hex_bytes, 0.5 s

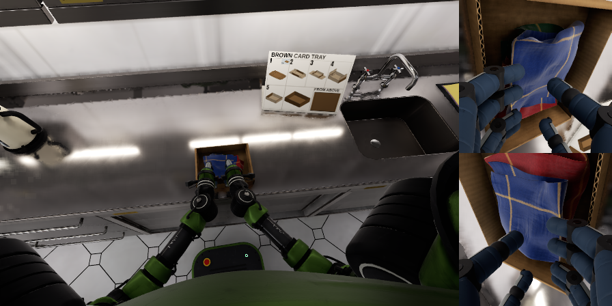R -10 826 363, -22 83 52, 8 54 -84, 22, tips 0 -20 145, 12 19 147, -12 19 146. L -75 827 354, 8 83 55, -14 -54 83, 22, tips 0 20 145, 12 -19 147, -12 -19 146. Base. Camera 917, 0 88 48, 100 0 0

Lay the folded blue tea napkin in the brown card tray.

7D08026CD800800800D188008008008008008008008008007D57F86D3800800800D24800800800800800800800800800800800800
